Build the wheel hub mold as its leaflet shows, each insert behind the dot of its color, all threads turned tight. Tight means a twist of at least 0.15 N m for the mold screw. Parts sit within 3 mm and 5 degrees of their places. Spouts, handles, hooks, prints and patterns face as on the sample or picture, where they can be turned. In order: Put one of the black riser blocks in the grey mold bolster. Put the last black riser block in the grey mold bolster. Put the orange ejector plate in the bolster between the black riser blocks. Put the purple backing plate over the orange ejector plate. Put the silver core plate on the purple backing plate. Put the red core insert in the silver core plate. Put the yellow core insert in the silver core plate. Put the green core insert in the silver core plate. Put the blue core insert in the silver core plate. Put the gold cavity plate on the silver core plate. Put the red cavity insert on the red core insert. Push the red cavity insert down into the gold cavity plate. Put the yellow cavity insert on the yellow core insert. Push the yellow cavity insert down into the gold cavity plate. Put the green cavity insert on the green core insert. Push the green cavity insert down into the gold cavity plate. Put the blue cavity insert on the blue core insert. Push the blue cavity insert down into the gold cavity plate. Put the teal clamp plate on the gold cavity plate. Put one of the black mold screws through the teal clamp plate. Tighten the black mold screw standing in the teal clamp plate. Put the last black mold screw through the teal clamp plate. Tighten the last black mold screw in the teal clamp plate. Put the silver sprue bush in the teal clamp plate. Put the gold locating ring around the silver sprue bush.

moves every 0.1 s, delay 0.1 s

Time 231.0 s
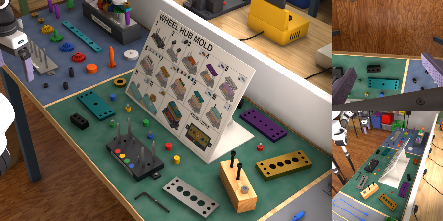C541 R397693514501600501419500558110e320666477

hold
R500497500
R500491500e500491500
R500483500e500482500
R500476500e500477500
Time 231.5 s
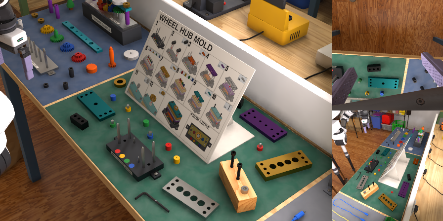C541 R397690515501600501419500559110e320665477

R500474500e501477500
R500476500e501478500
R500479500e500479500
R500480500e500480500
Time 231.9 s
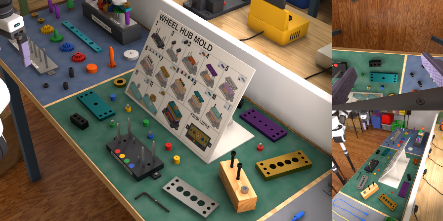C541 R397680514501600501419500558110e321655477

R500481500e500481500
R500485500e499483500
R500492500e498488500
hold
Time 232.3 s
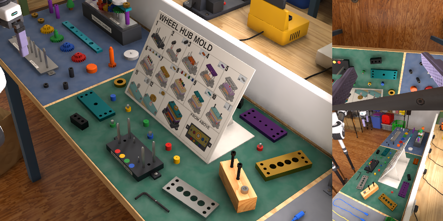C541 R397673514501600501419500559110e320647477

hold
hold
hold
R503505501500500500464
R508513502500501500500
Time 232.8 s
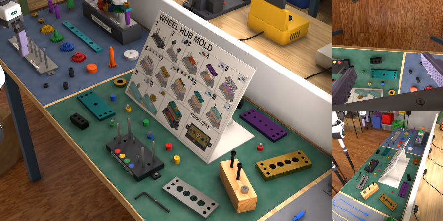C541 R397673514501600501419500558110e320646477

R515525505500502500500
R522535507500503500500e507507518
R527543509500503500500e510509523
R529547509500504500500e512511526
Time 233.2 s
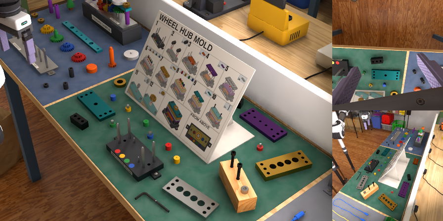C541 R403682516500600500420500560089e322648482

R529548509500504500500e515513528
R529548509500504500500e517513529
R529548509500504500500e518515529
R530548510500504499500e521516529
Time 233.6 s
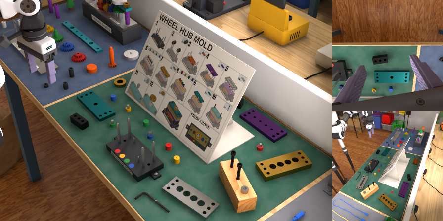C541 R415703520500600500424500565074e329653494

R530548510500503499500e524518529
R529548509500503500500
R525546508501503500500
R520542507501503499500
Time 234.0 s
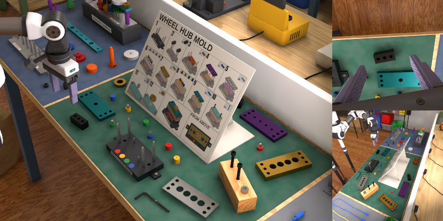C541 R427724524500600499427500569074e339661507

R512531505
R505520502
R501510500
hold
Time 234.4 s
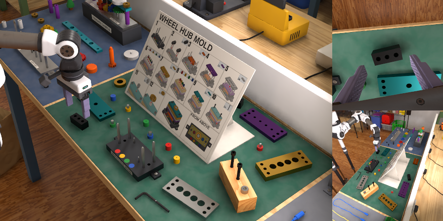C541 R433738526500600500429500571074e344667512

hold
hold
hold
R500504500
R500510499500499500500
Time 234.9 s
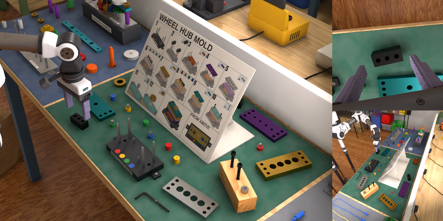C541 R433739526501600500429500571074e344668512

R500517499
R500520500
R500518500
R500513500
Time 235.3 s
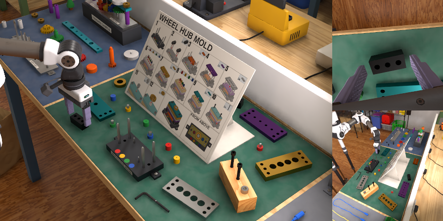C541 R433746526500600500429500570074e344671513

R500507500
hold
hold
R500500500500499500460
R500500500500499500460
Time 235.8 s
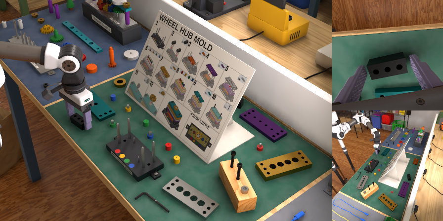C541 R433748526501600500429500570074e345673514

R500500500500500500460
hold
R500500499500500500460
R500500499500500500490
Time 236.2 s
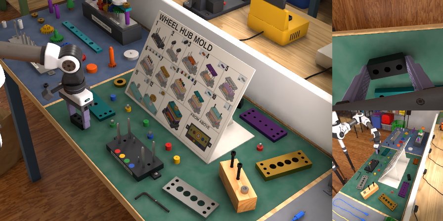C541 R433748526500600500428500570058e345673514

R500500499500500500490
R500500500500500500490
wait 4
R500493500
R500485500
R505474497500499500500
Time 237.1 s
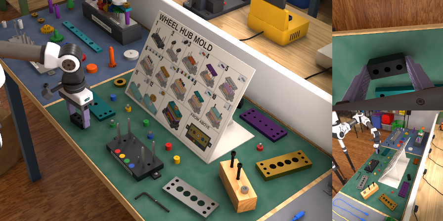C541 R433747526500600500428500570058e345672514

R510467494500497500500
R511473493500491500500
R509485494500484500500
R511491492500481500500
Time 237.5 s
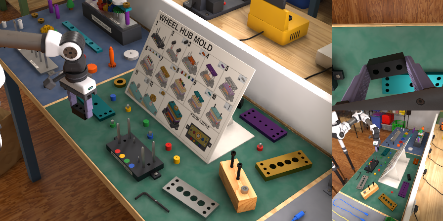C541 R437736523501600500422500562058e347666514

R515490490500481500500
R517489489500481500500
R518489489500480500500
R517490489500480500500
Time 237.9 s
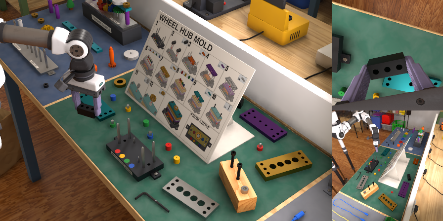C541 R443732519500600500407500538058e352662516

R517489489500481500500
R518489488500481500500
R518489489500481500500
R518489489500481500500
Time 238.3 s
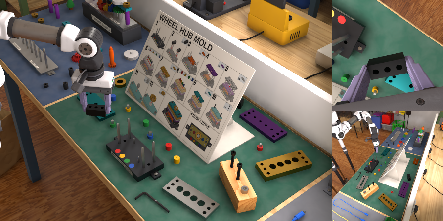C541 R451727514500600500401500510058e360658518

R517489489500480500500
R517489488500480500500
R518489488500481500500e518499505
R518489489500481500500e518509508
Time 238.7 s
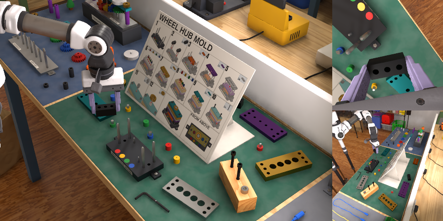C541 R458723509500600500402500481058e368653519

R517489489499481500500
R517490489500481500500
R516491489500481500500e518497503
R514494491500483500500e515508506
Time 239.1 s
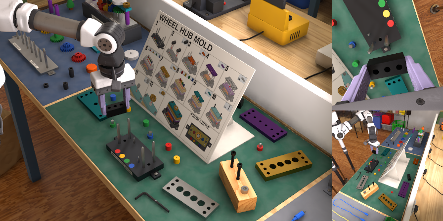C541 R465719505500600500411500455058e376653521

R511499493500486499500e511510505
R508507495500492499500e508506503
R504511497
R502508499
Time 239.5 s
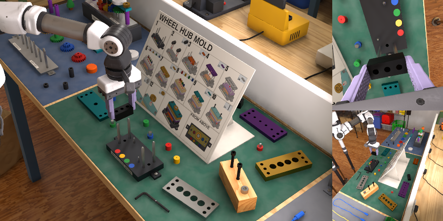C541 R470720502501600500420501440058e381656523

hold
R500499500
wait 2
R500501500
R500502499
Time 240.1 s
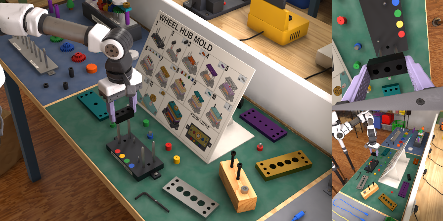C541 R470721502501600500420501440058e382657524

R499504499
R499505499
R500505500
R500504500
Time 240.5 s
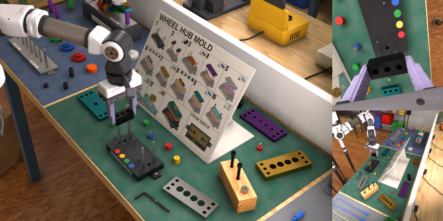C541 R470723502501600500420501440058e381657524

R500504500
R500503500
hold
hold
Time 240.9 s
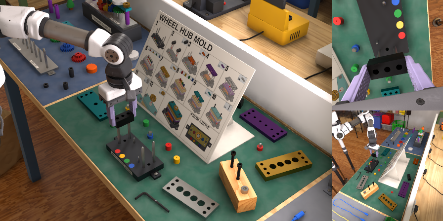C541 R470725502501600500420501440058e382658524

hold
R500504500
R500510500
R500517500
R500522500
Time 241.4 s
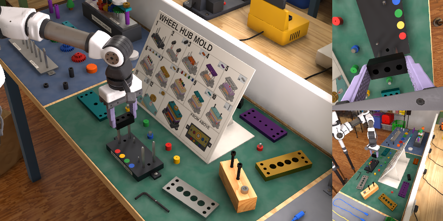C541 R470728502501600500420501440058e382659524

R500525499
R500525499
R500521500
R500515500
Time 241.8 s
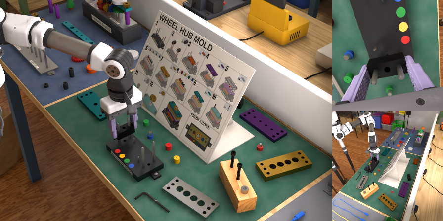C541 R470738502501600500420501440058e383664526

R500509500
R500505499
R500502499
hold
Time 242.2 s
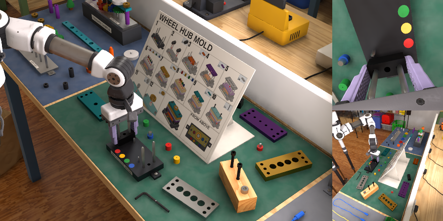C541 R470743502501600500420501440058e384667526

hold
R500500500500500500513
hold
hold
hold
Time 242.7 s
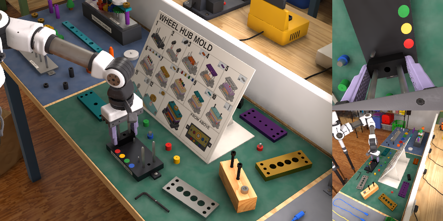C541 R470743502501600500420501440070e384667526

R500499500
R500493500
R500486500500500500531
R500474500500502500500
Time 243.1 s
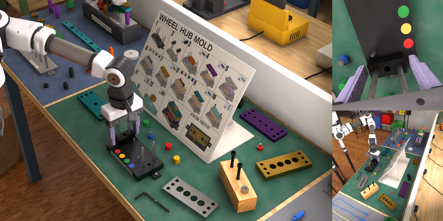C541 R470742502501600500420501440071e384666526

R500464500500504500500
R500454501500509500500
R499449501500514501500
R499445501500516501500
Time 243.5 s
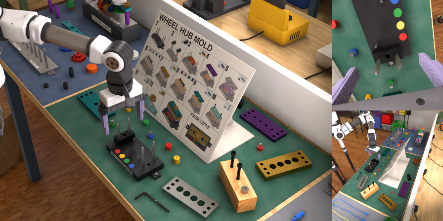C541 R470728502501600500416501446102e382659524

R500444500500516500500
R500444500500516500500
R501445501499516501500
R505448505499517501500
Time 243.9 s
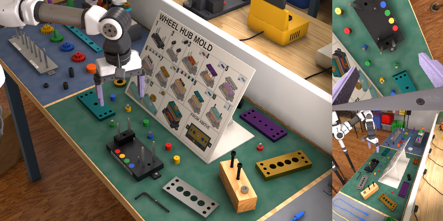C541 R470704502501600500406501467102e381651522

R511453510500518500500
R520459517500519500500
R528467524500519501500
R536479530500518500500
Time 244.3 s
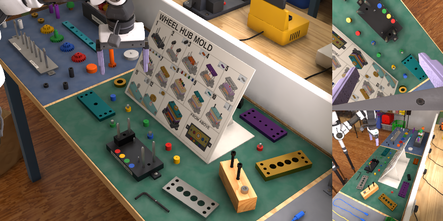C541 R474683505501600500400500493102e387646520

R541489534500517500500
R540497534500515500500
R536500531501513500500
R527502523501509500500
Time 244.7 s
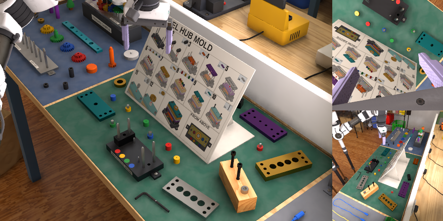C541 R490677519500600499402500518102e404647520

R517502515501506500500
R508501507
hold
hold
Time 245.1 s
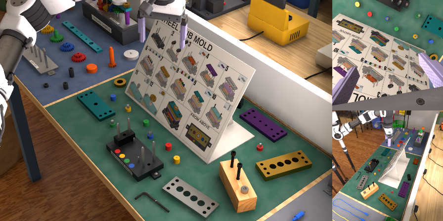C541 R498677526499600500404500528102e413648519

hold
B503501498
B510504494
B521508487
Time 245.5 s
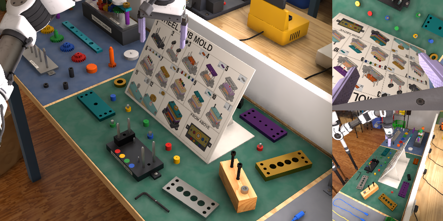C541 R498677525500600500404500528102e413648519

R501502502 B533513480
B543517474
B551520470
B557521466
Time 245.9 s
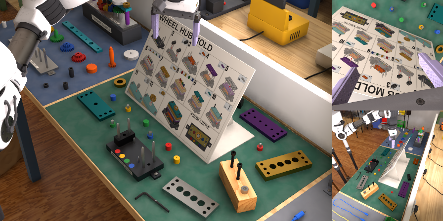C541 R509677531500600500406500533102e424648529

B561523463
B562523462
B561523463
B559522464
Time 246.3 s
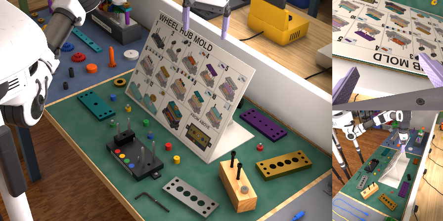C541 R531677540500600500410500543102e446648547

B554520467
B547517471
B538514477
B527511483
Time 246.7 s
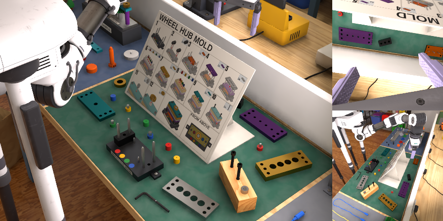C541 R552677546500600500414500551102e468648561

B516507490
hold
hold
hold
